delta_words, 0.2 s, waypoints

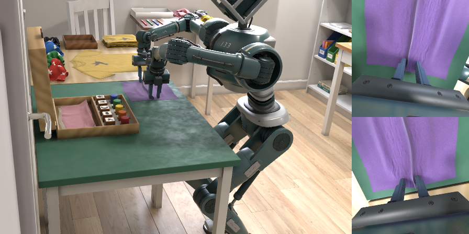R -110 751 2104, 5 99 -16, -96 0 -29, 28. L -52 750 1903, -6 98 18, 96 0 29, 25. Base. Camera 1525, 2 41 91, 100 -6 0

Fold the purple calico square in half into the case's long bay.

R down 2 away 1 tipaway 0 close 7 L down 3 tipnear 1 close 5
